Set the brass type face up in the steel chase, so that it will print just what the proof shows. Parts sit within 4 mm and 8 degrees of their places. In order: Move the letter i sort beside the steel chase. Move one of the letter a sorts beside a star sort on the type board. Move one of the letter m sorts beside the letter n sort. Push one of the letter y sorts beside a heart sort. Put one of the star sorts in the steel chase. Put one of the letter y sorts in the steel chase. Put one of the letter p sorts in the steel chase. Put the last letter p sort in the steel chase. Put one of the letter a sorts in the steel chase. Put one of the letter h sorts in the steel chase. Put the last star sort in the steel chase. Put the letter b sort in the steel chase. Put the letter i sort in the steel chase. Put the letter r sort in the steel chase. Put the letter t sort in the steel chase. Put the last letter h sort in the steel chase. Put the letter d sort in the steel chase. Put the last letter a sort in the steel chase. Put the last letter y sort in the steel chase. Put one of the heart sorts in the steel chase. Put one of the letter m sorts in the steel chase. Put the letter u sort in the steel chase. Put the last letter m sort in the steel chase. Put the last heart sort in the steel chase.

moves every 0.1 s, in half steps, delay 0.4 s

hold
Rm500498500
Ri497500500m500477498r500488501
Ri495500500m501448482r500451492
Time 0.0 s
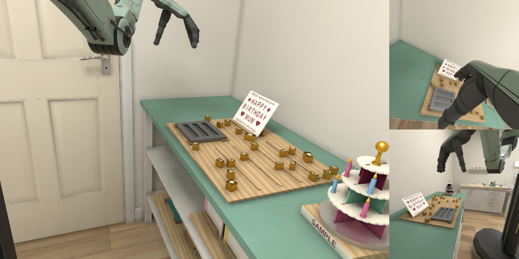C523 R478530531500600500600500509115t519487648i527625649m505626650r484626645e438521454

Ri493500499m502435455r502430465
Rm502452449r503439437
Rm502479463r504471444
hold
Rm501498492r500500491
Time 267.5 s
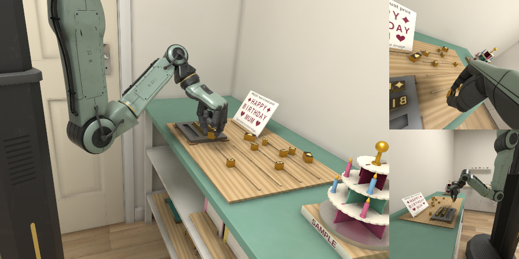C523 R513593476507600496593492464007t519536648i521572650m508553577r487550568e432580426

R473500604503454497500
R473502604503452497500
R475506600503454497500
R480520583503464499500
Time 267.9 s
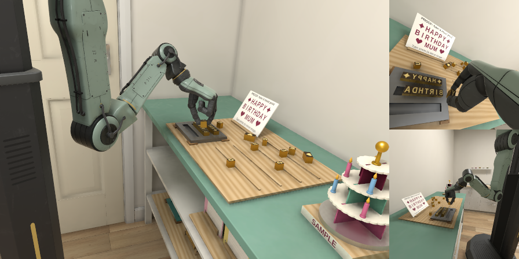C523 R507592499511599499599489499007t519536648i521572650m508554576r487551568e434580430

R484534561503472499500
R492536532503484499500
R498530510
R500520500
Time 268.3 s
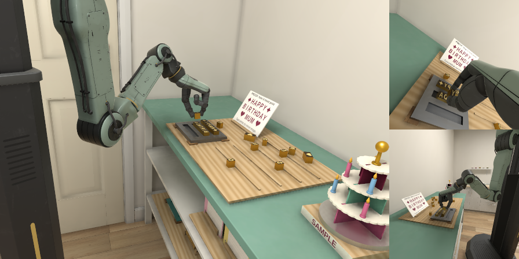C523 R501594521513599503594487531007t520536648i521572650m508554576r487551568e436579435

hold
R500504500
R500502500
hold
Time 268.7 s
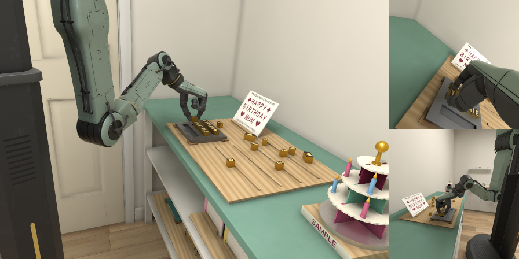C523 R500600525513599504592487537007t520536648i521572650m508554576r487551568e435579434

hold
R503502499500504500500
R503504497499506502500
R501504498500504500500
R500504500
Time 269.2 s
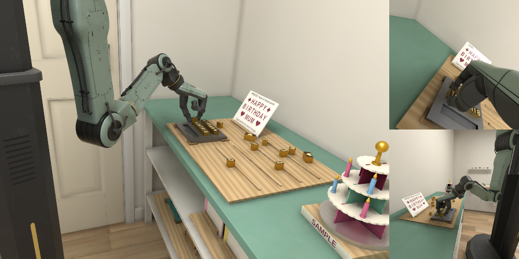C523 R500601525513599505592486537007t520536648i521572650m508554576r487551568e435579433

R498504499
R496502498
R500502500498500504500
R502504501496500509500
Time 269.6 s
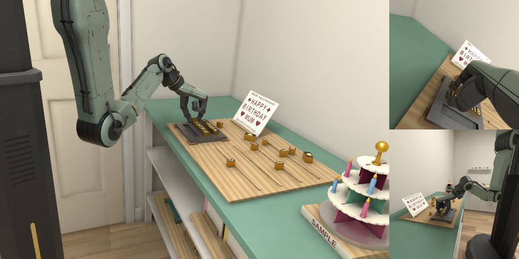C523 R501602525513599504593487534007t520536648i521572650m508554576r487551568e435579433

R502504501495500511500
R502504501497500507500
R502504501
hold
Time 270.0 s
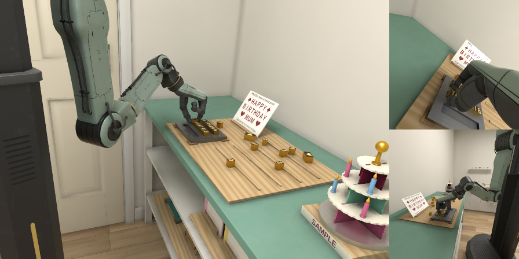C523 R501603525511599504593489534007t520537648i521573650m508554576r487551568e436579434

hold
hold
R498500499t501505499i501494498
Rt500501500i500499500
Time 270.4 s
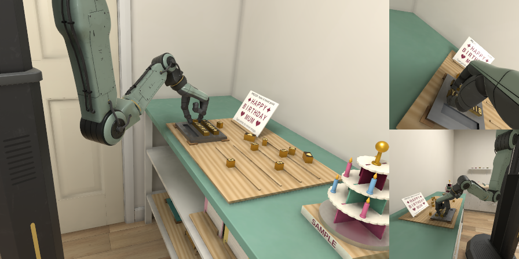C523 R501603525506600502594493534007t520537648i521573650m508554576r487551568e437579436

Rt500499500i500501500
Rt500499500
Rt500499500i500501500
Rt500499500
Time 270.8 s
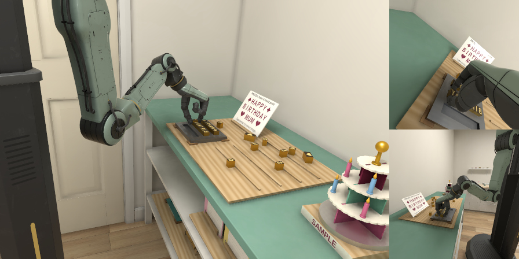C523 R501603525507600502594493534007t520537648i521574650m508554576r487551568e437579436

Rt500499500i500501500
hold
hold
Rt500501500i499500499
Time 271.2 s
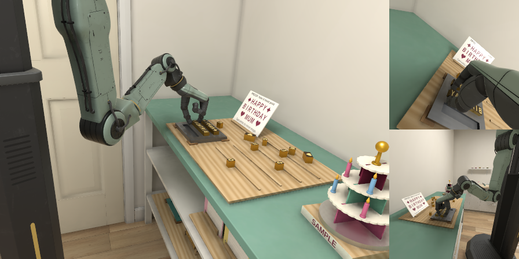C523 R501603525507600502594493534010t519535648i521576651m508554576r487551568e437579436

hold
R498498499
hold
hold
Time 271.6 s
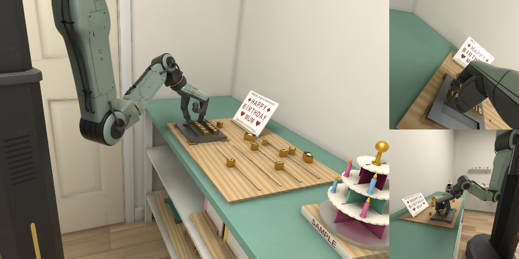C523 R501603525507600502594493534011t519535648i521576650m508554576r487551568e437579436

hold
R500488500i500499500
R503474499
R514462493499506502500m500500501r500500501
R531458485497516501500t500498500i499503500m500500502r500498506
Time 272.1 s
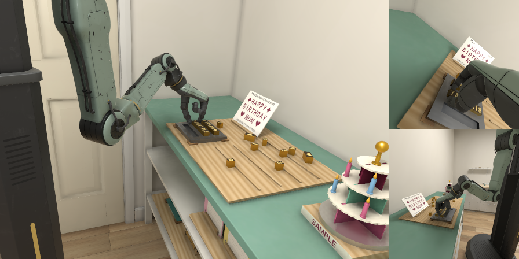C523 R501603524507600502594493534010t519536648i521577650m508554576r487551568e437579436

R560470474496528500500t500494500i499507500m500499509r500499506
R584486463493540501500t500491500i499510500m500499506r500499506
R596496458491544500500t500489500i499510500m500497506r500499506
R597500456491546500500m500500506r500499505
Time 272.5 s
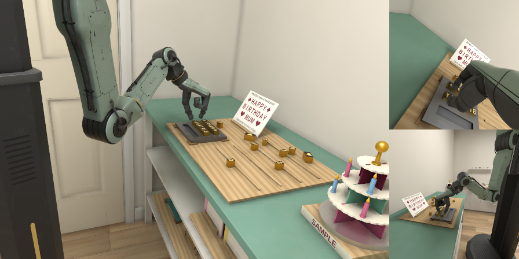C523 R504596523506600501596494529011t519535648i521577650m508554576r487551569e439578440

R597502454491546500500m500500506r500499504
R597502456491546500500
R597504456493546501500m500501502
R594506457493544501500r500500501
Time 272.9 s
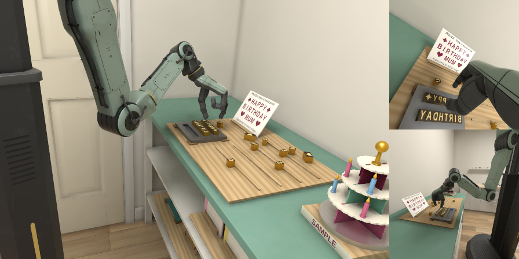C523 R524594514504600494600496498026t519525648i519588650m508551585r487549577e448575449

R578514467493534501500
R556524479496524500500
R529524489498514499500
R510518498
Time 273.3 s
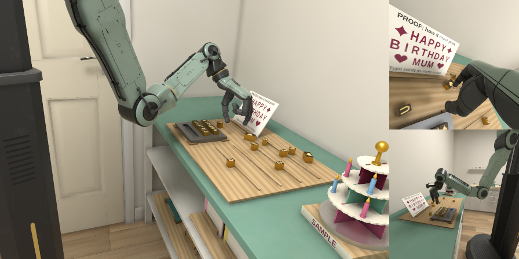C523 R545595504499599488593497464029t519523648i519589650m508552589r487549579e462569458

R502510501
hold
R500502500500500500500
hold
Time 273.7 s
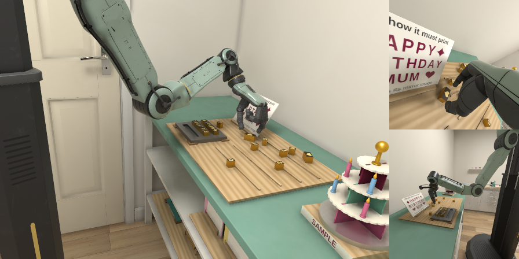C523 R553600501496599486588497453029t519523648i519589650m508553589r487549580e467566461

hold
hold
R501508503
R505518504500498500500t500501501i500499500
R505522504t500502500i500497499r500500499
